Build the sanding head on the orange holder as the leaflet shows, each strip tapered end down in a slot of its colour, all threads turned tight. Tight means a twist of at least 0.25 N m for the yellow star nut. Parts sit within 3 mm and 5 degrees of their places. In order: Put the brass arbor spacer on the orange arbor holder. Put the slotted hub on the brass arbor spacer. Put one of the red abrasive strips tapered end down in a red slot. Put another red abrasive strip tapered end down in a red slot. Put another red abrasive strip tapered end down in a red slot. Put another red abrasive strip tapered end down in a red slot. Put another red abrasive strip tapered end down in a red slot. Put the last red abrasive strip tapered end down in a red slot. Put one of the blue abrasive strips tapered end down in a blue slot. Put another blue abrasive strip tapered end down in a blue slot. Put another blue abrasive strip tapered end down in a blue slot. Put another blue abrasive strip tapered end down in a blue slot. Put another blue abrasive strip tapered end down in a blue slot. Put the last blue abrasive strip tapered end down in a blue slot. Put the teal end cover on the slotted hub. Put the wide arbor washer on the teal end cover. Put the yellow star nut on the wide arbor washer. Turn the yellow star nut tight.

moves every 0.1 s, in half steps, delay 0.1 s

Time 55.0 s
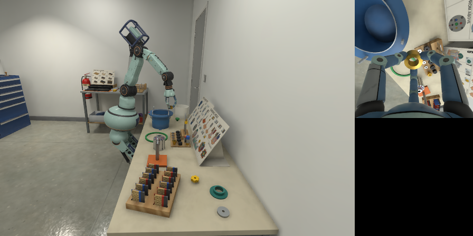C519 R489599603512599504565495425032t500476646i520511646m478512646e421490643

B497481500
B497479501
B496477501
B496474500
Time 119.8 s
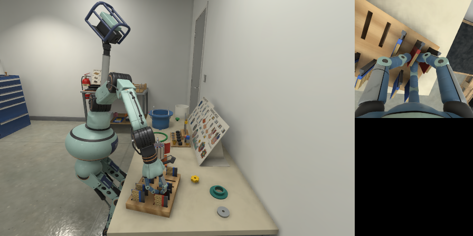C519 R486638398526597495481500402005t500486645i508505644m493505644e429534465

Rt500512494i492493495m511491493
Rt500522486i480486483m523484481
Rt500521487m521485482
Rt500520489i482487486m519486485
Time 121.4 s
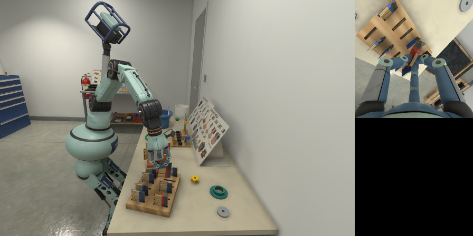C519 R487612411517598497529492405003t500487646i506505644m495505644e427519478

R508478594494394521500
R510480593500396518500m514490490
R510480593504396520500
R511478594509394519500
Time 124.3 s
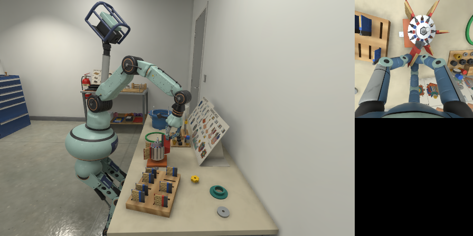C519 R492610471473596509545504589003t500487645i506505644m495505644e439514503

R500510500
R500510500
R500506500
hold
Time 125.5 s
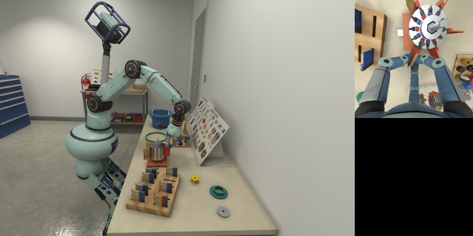C519 R492625472472596508541504591003t500487645i506505644m495505644e443519502

R500522500t500499500i501500500m499500500
R500512500t500497500i503501500m497502500
Rt500497500i503501500
hold
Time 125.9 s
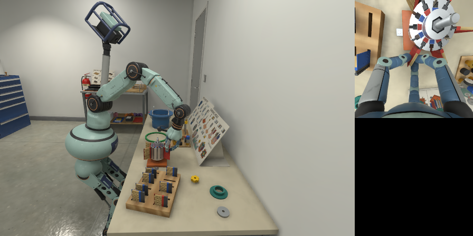C519 R492629472473596508541504591008t500484646i508506644m493506644e444521501

Ri501501500
R500496500i503501501m496502501
R500480500t500499500i504502501m494502501
R499464498t500494500i509504502m490504502
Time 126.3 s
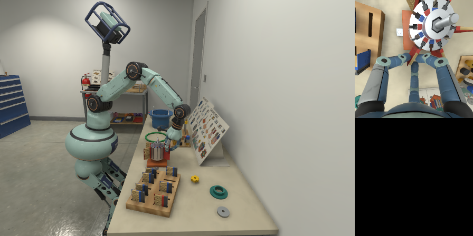C519 R492628472473596508541504591012t500483646i511507644m491508645e444521501

R497456497498504501500m491503502
R499458490497510500500i506503501
R498472473492526497500
R494488454488544495500m498501500
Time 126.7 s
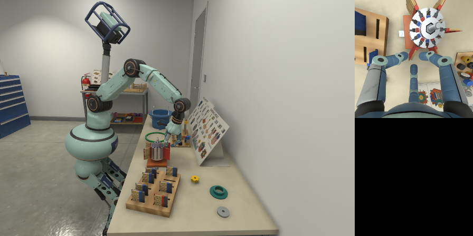C519 R492620470474596508547505588028t500477646i518511646m481511647e441518502

R492500433483566493500
R490506416479582492500
R488510401479594489500
R487512400481598487500
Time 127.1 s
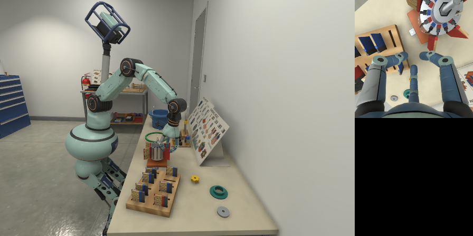C519 R490620454483598506586511550030t500477646i519511646m480511646e438517496

R487514397482602486500
R488516401487602485500
R488516399491604484500
R487516400495600483500
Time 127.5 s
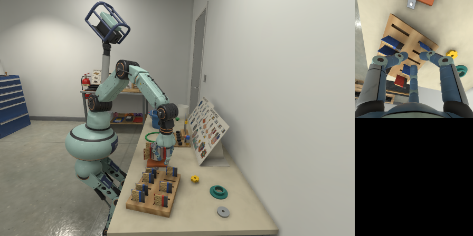C519 R488623431498600503596503473030t500477646i519511646m480511646e435519486

R487514400497600481500
R487514397501602480500
R488516399506602479500
R488518401508598479500
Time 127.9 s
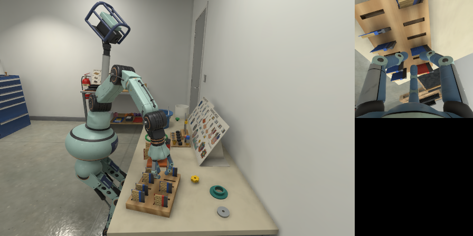C519 R486626409512599499550493414030t500477646i519511646m480511646e431526474

R489520411510586481500
R490522429511570482500
R495518451508550488500
R496512469506532492500
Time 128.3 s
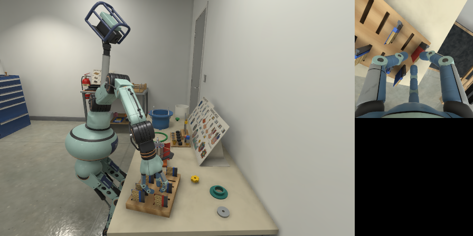C519 R484631390524597496488499401030t500477646i519511646m480511646e427537462

R500506484502518496500
hold
hold
R500500500
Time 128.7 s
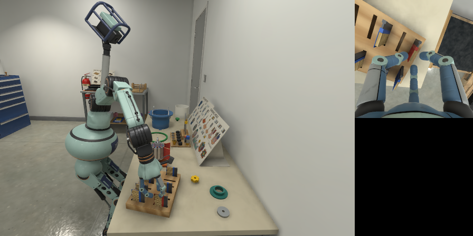C519 R484632388525597495480500402030t500477646i519511646m480511646e427538461

R500502500
R500514500500498500500
R500524500t500505500i496497500m505497500
R502528499t500511500i491494500m510494500
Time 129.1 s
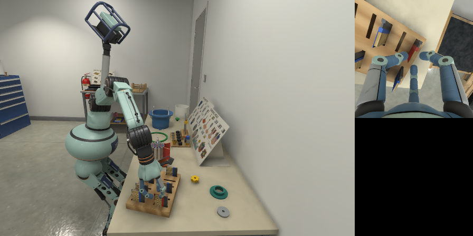C519 R484634388525597495481500402029t500478646i519511646m480511646e427539461

R500524500
R500514500t500506498i491495496m509495496
Rt500499500i497498500m503498500
R500502500t500506497i494496496m507496496
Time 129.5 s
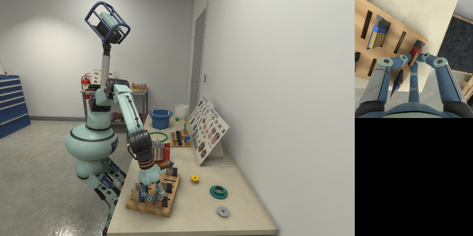C519 R484638388525597495481500402010t500486646i510506645m490506646e428541460

Rt500514493i487492492m513491492
Rt500521488i477486482m524486481
Rt500521488m521486483
R500496500t500519489i482487486m518487485
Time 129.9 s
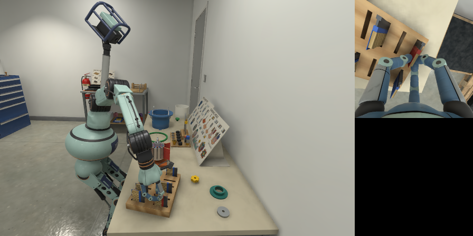C519 R484638388525597495481500402003t500488645i506505643m495505644e428541460

R500480500t500518490i483487487m517487487
R500458503500496500500i484487487m516487487
R497428521500484503500i485487488
R496408544498468507500t500517490m515487487
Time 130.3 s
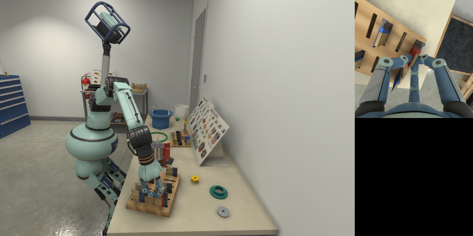C519 R484631389525597496483500401002t500488645i506505643m495505644e427539461

R497410572498448510500
R494424596498430513500t500517491i486488489m514487489
R493444613501420513500t500516491i484489488m516489487
R492460621502412511500
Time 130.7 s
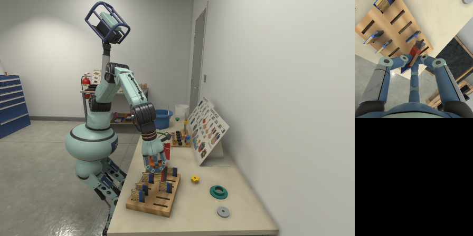C519 R482613406518598502526497404003t500488645i506505643m494505644e425523471

R493468623505408509500m516489488
R491470623509408508500i485489488
R491470623511408504500
R492470621514410501500
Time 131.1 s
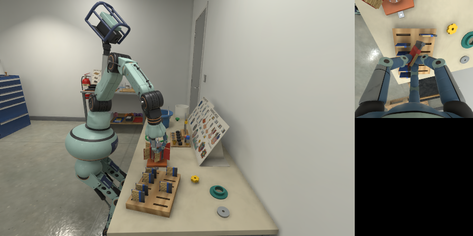C519 R480605436506599516586504449003t500488645i506505643m495505644e424509488

R493474613516418500500
R494480596514430498500
R496490568511448498500
R497502545509466498500
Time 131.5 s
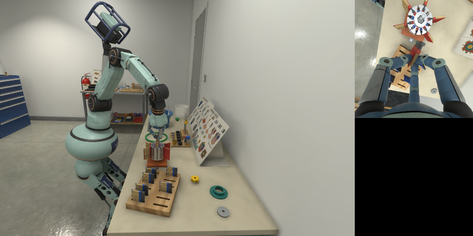C519 R478601456497597525600505495003t500488645i506505643m495505644e423504495

R500520524507482499500
R501536510
R500538503
R498534501
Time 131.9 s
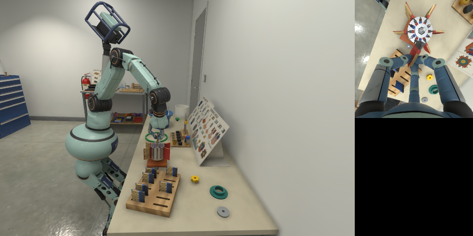C519 R478606460494596528600504507003t500488645i506505643m495505644e425505496

R500518500
hold
hold
R500500500
R500500500500498500500
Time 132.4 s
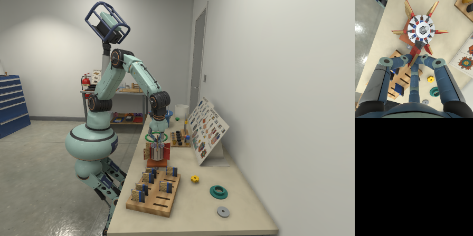C519 R478609460494596528600504507003t500488645i506505643m495505644e426506495

R500502500500496500500
R500504500500496500500
R500504500500494500500
R500502500500494500500
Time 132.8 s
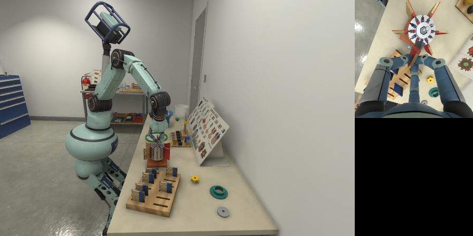C519 R478610460493596528599504510003t500488645i506505643m495505644e426507495

hold
R500502500
R500506500
R500508500
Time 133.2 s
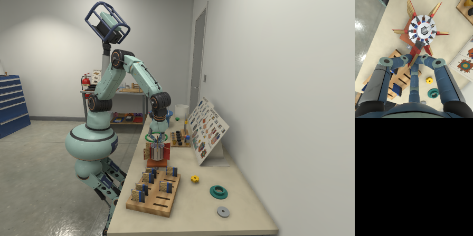C519 R478610460493596528599504512003t500488645i506505643m495505644e427507495

R500510500
R500510500
R500506500
hold
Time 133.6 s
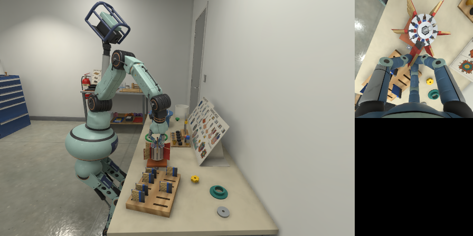C519 R478612460493596528599504512003t500488645i506505643m495505644e427508495

hold
R498514501499500498500
R498530501499502498500
R498542501497504500500
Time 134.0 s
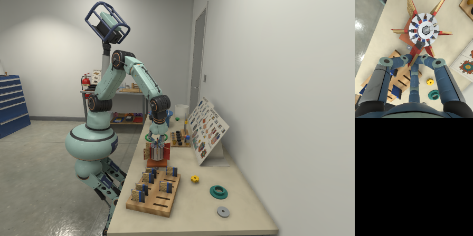C519 R477615461493596527599504511003t500488645i506505643m495505644e427508495

R498550501
R500548500
R500540500t500512494i488492492m512491492
R500534500t500504498i496497497m504497497
